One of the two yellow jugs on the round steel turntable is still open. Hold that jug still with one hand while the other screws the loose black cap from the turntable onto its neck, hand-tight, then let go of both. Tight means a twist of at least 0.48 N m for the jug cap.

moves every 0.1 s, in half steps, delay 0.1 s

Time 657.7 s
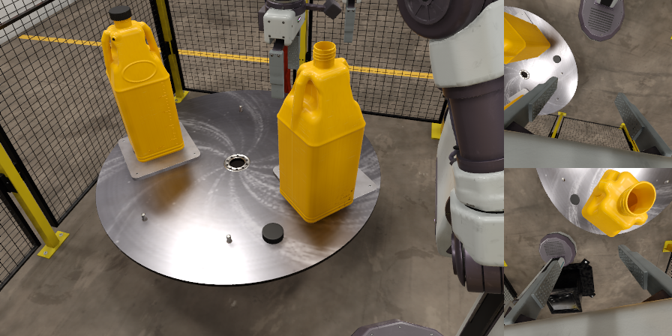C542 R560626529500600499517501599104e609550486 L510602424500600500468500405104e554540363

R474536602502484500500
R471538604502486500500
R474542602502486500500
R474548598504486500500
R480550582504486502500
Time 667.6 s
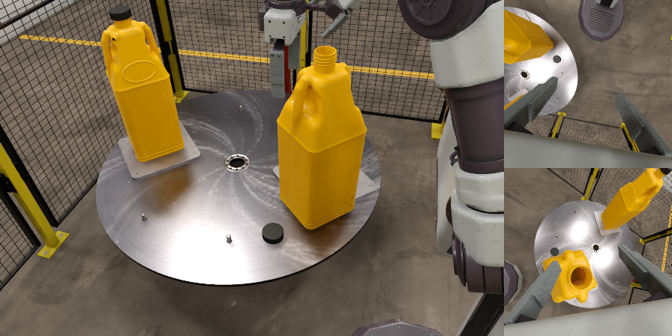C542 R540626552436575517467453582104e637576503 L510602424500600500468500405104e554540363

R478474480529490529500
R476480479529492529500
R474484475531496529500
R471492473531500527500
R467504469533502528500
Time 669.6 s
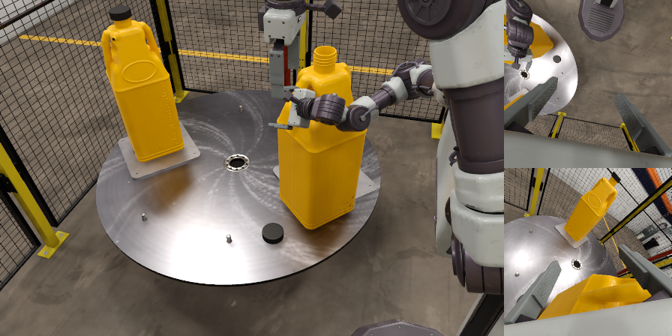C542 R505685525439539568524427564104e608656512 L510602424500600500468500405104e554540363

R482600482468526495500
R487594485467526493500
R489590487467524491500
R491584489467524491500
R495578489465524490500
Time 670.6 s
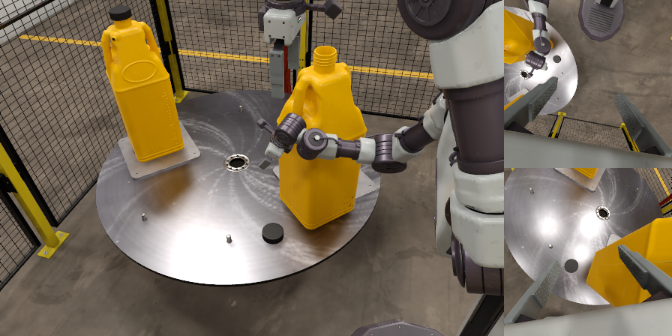C542 R500727520473582550545464582104e588694474 L510602424500600500468500405104e554540363

R503544494465516484500
R503538494463514484500
R505532494463512486500
R505528494463512484500
R507524495463510484500
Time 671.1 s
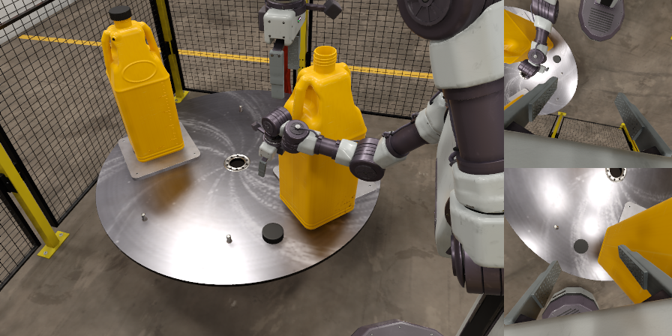C542 R500737519489596525552484584104e572692466 L510602424500600500468500405104e554540363

R506516497467508487500
R507510495473506489500
R504504496483504492500
R504500496488502495500
hold
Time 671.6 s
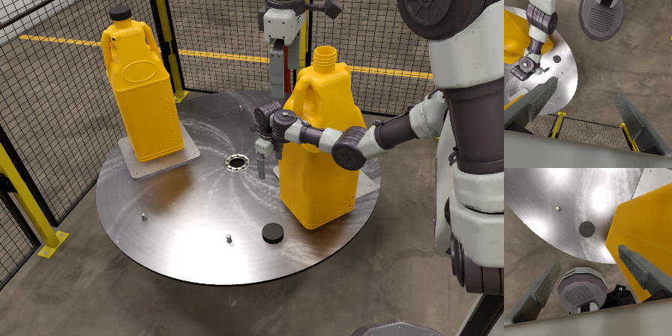C542 R501742518500600502556498583104e560683469 L510602424500600500468500405104e554540363

R502498498498500500500
hold
hold
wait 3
R502500498 L502504496
R502508498e494504501 L502510496e496514504
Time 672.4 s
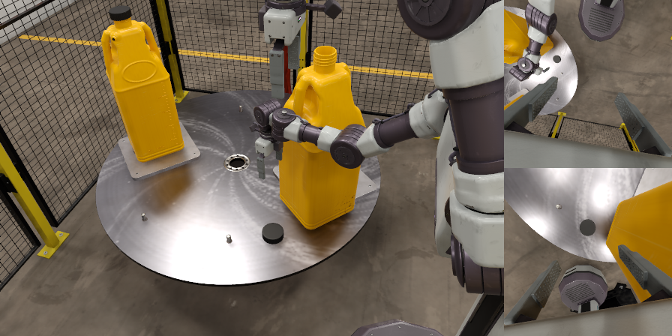C542 R501742518500600500556500583104e559681470 L510602424500600500468500405104e554540363

R502518498e494514501 L502520496e495524506
R500528496e494528501 L500528496e495536506
R500536498e496534504 L500536498e495544506
R502544498e496540502 L502546496e495550506
R502552498e496542502 L502554496e494550503
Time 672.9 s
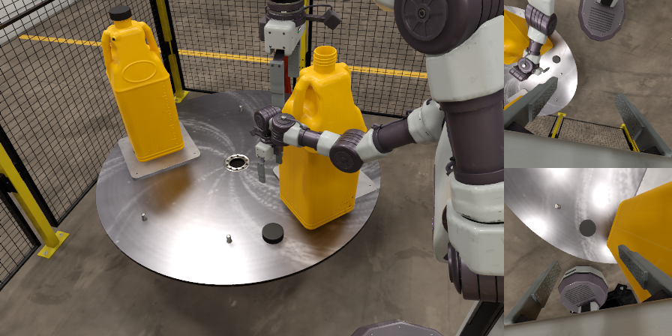C542 R501747518500600500556500583104e559686470 L510607424500600500468500405104e554545363

R502552498e496540502 L502554496e492548503
R502548496e496540502 L500548496e494548503
R502542498e496540502 L502544496e495548506
R500540498e496540502 L502542496e495548506
R502542498e496540504 L502544496e495548506
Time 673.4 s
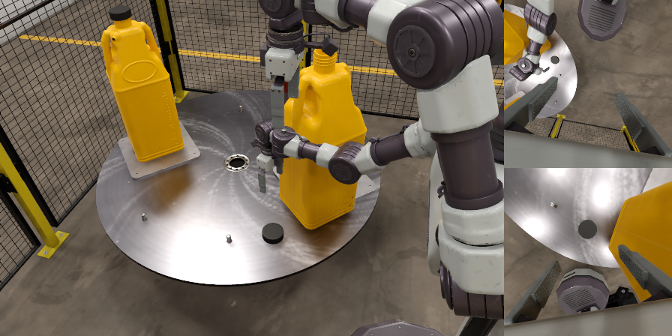C542 R501760518500600500556500583104e559697469 L510620424500600500468500405104e554556363

R502540498e496540504 L502542498e495548506
R502542498e496540502 L502546496e495548506
R500542498e496540502 L502544496e495548506
R500542498e496540504 L502542496e496548504
R502540498e496540504 L502540498e495550506
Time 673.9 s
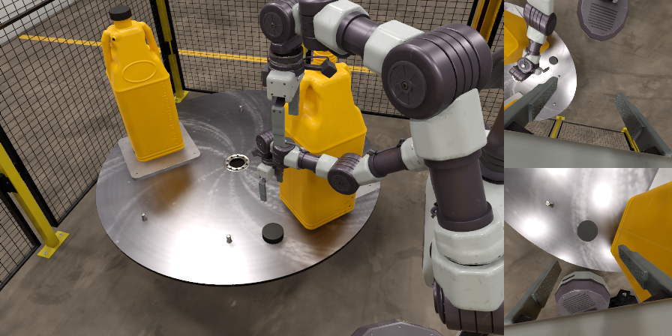C542 R501771518500600500556500583104e559708469 L510631424500600500468500405104e554567363

R502538498e496540502 L502540496e495548506
R502538498e496540502 L502542496e495548506
R500544498e496540502 L500546496e496548504
R500544498e496542502 L500546498e496550504
R500546498e496542502 L502546498e495550506
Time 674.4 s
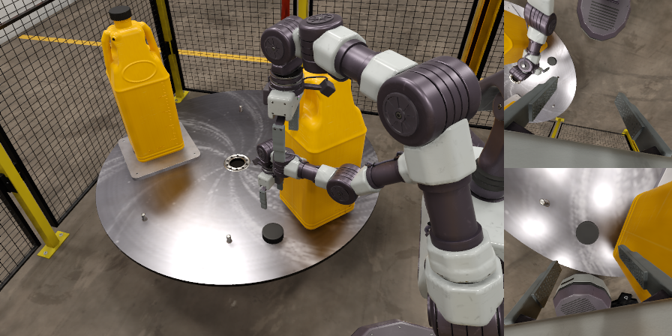C542 R501781518500600500556500583104e559719469 L510641424500600500468500405104e554578363

R502542498e498542502 L502544498e495550506
R502540498e498542502 L502542496e496548504
R502542498e498542502 L500544496e496548504
R502544498e496540502 L502544496e496548504
R502542498e496540502 L502544496e495548506
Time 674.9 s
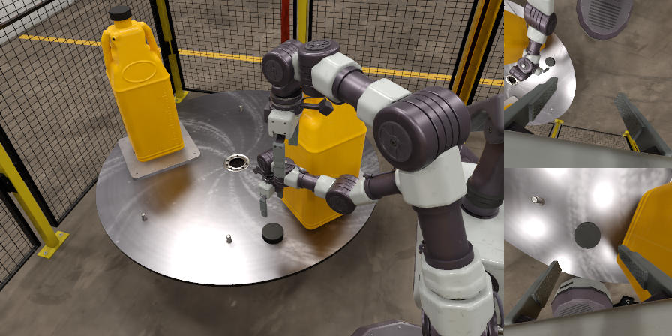C542 R501793518500600500556500583104e559730469 L510652424500600500468500405104e554589363

R500540498e496540502 L502542498e495548506
R500540498e498540502 L500542498e495548506
R502542498e496540502 L500544498e496548504
R502542498e496542502 L502544496e496548504
R500542498e496542502 L502544496e496550504
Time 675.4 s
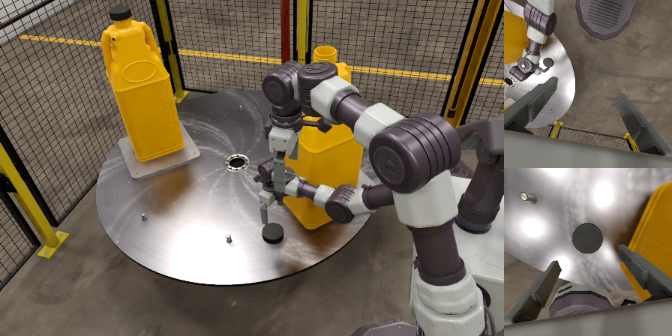C542 R501803518500600500556500583104e559741469 L510663424500600500468500405104e554600363

R500542498e498542502 L502544496e496550504
R502542498e498542502 L500544498e496550504
R502540498e498542502 L502540498e497548506
R502532498e498542504 L502532496e499548506
R502522498e498534504 L502524496e499540506
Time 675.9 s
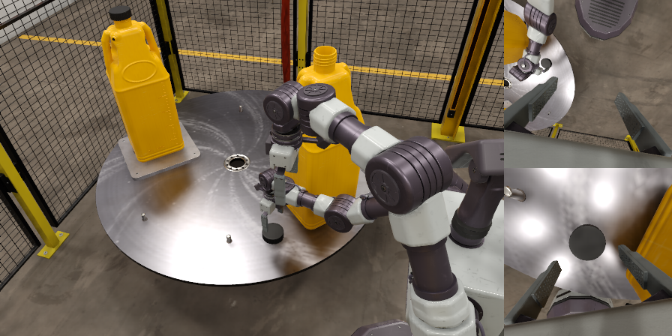C542 R501814518500600500556500583104e559752469 L510674424500600500468500405104e554611363

R502512498e498520504 L500514498e497526506
R500504498e498504502 Le495512506
hold
hold
hold
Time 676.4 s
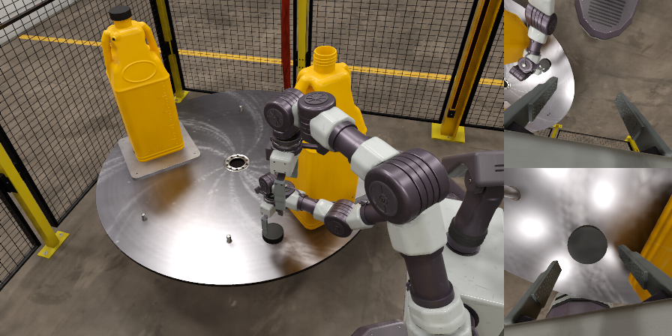C542 R501818518500600500556500583104e559757470 L510677424500600500468500405104e554616363

R500526500
R498554502 L502500496
R498574500
R496570500
R500558498
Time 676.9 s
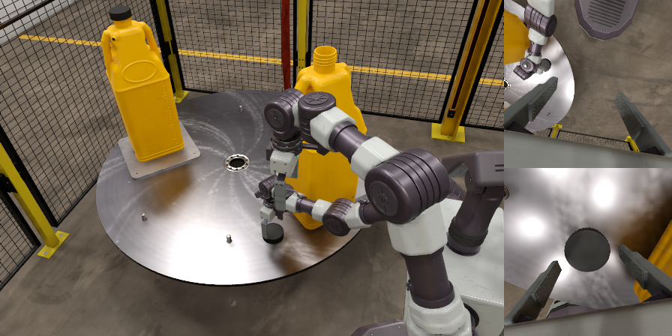C542 R501826518500600500556500583104e557755470 L510678424500600500468500405104e554616363

R500540498500500502500
R502520498
hold
hold
R502498498500500500469
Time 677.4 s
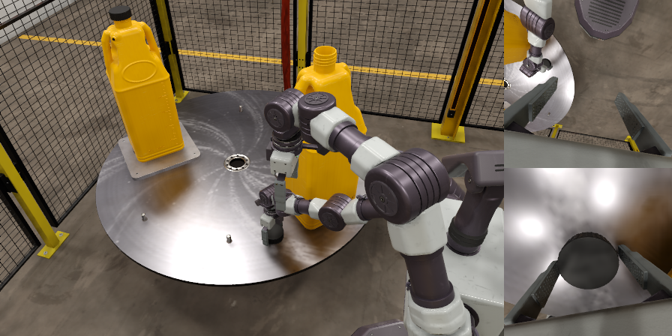C542 R501836518500600500556500583104e554751472 L510678424500600500468500405104e554616363

R502498498
hold
hold
hold
hold
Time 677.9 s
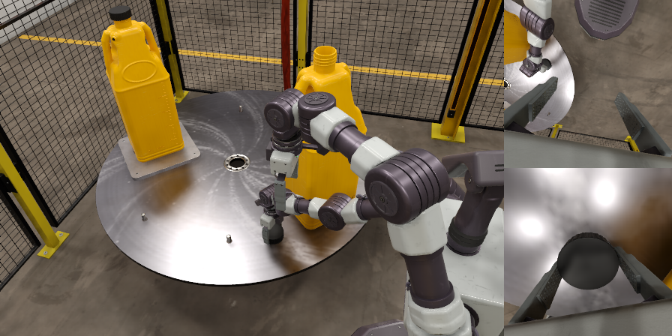C542 R501836518500600499556501583089e554751472 L510678424500600500468500405104e554616363

hold
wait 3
R502496500
hold
hold
hold
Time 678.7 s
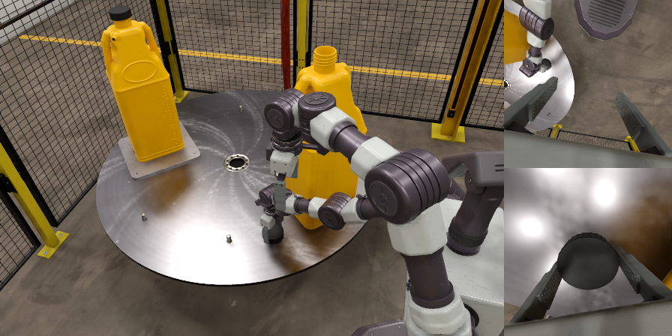C542 R501836519500600499556500583088e554750472 L510678424500600500468500405104e554616363

R502494498
R502488498e498488502 L500492498e496496504
R502476498e498474502 L500478498e496482504
R502460498e498458502 L502460496e495466506
R502444498e500454500 L504448496e495458506
R502436496e502456498 L502440496e497456506
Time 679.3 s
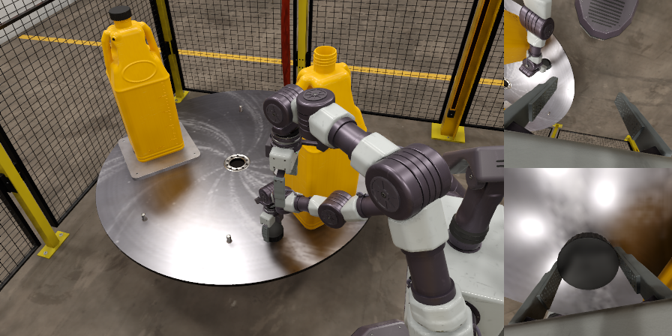C542 R501832519500600499556501583088e554747472 L510674424500600500468500405104e554612363

R502442496e500454498 L500444498e497456506
R504450496e498450502 L500450498e495458506
R504450498e496448504 L502452498e495456506
R502450498e496446504 L502454498e495456506
R502450498e496448504 L502454496e496456504
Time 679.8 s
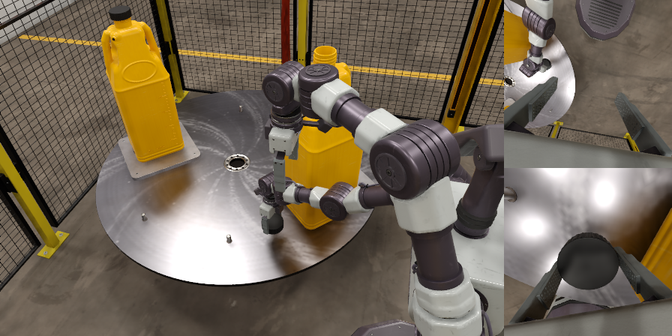C542 R501819519500600499556501583088e555737471 L510661424500600500468500405104e555601363

R502450498e498448504 L502454496e496458504
R502450498e498450504 L500452496e496456504
R502454498e496446504 L500456498e493456505
R502466498e491440509 L500468498e492458503
R502480498e491458507 L502484498e492476503
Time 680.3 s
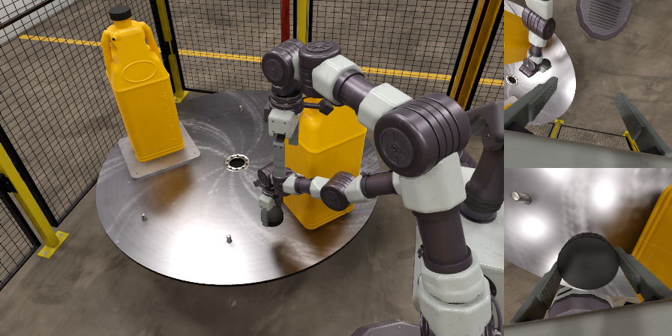C542 R501808519500600499556501583088e555726471 L510650424500600500468500405104e555590363

Re495480506 L502494496e494492503
hold
hold
hold
R496494502503506506500 L502498496500494500500
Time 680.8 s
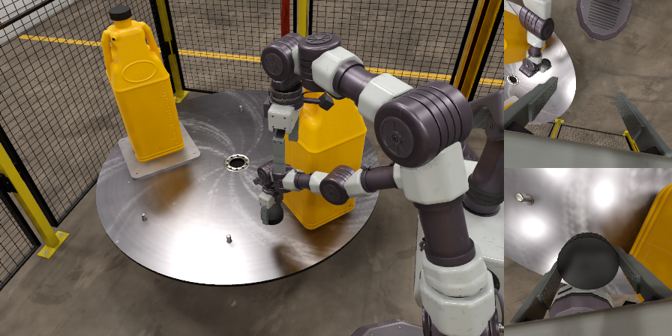C542 R501806519500600499556501583088e554721472 L510648424500600500468500405104e554586363

R489492509507510511500 L502498496500488500500
R482492516512518519500 L502498498500482500500
R475486526515522526500 L500498498500476500500
R473482525517526530500 L500500496500472500500
R471476529517526530500 L502500496500472500500
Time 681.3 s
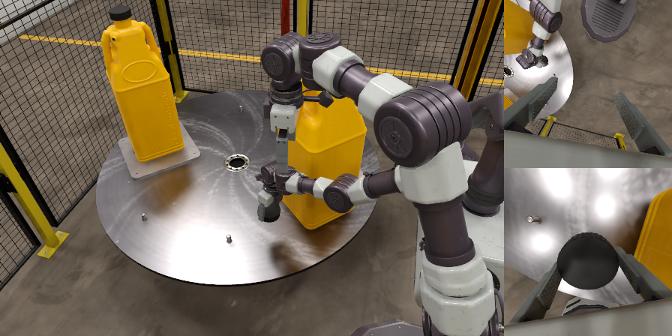C542 R496805523487599508565503576088e557726468 L510648424500600500481500402104e554586363

R471472527517528528500 L502498496500472500500
R471464527515528528500 L502498498500472502500
R471456525515528528500 L502498498500472502500
R473450525513528527500 L502498496500472500500
R475440526513530527500 L502498496502472500500
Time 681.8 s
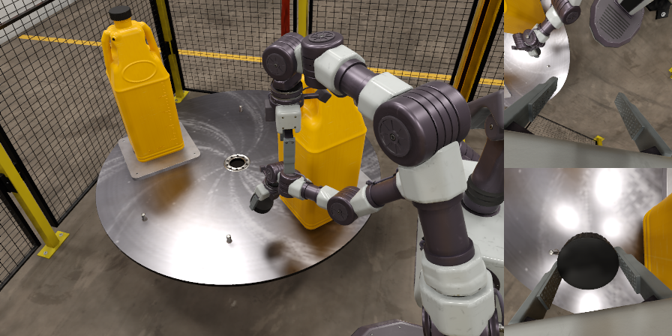C542 R490797530469591526580511559088e559732461 L510648424500600499504499400104e554586364

R475430526513532527500 L500498496502472500500
R477420524512532525500 L500498496500474500500
R477408524512534523500 L502498498500472500500
R481392524512534521500 L502500498500472500500
R484382522512536519500 L502500498500472500500
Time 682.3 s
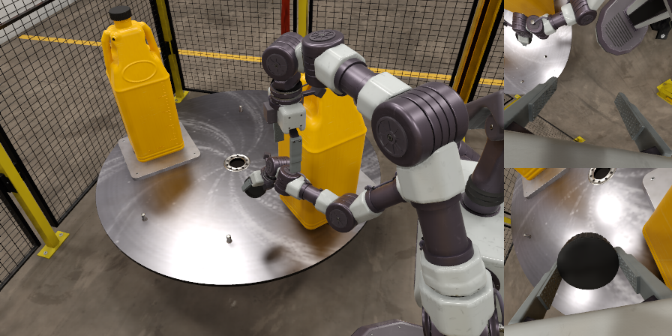C542 R484779536460580544589524538088e557733455 L510648424500600500528500404104e553587364

R490372519511534515500 L500498496500472500500
R494372516509532511500 L502498496500472500500
R501370514507532507500 L502500496500472500500
R503372512506530505500 L502500496500474502500
R509372511506528503500 L502498496500474502500
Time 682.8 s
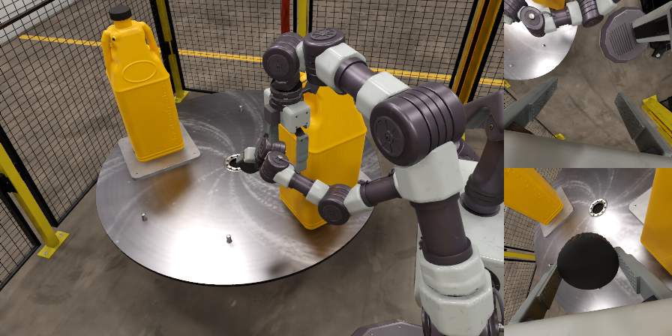C542 R482750541466572561594532515088e551726457 L510648424500600500550500413104e553587365

R511376509504526500500 L502498498500474500500
R513390507504522498500e441410510 L502498498500478500500
R514408505502518498500e431408471 L500500496500486500500
R514422501502516496500e431410447 L502500496500490500500
R518418500502518496500e433396445 L499500494504490498500
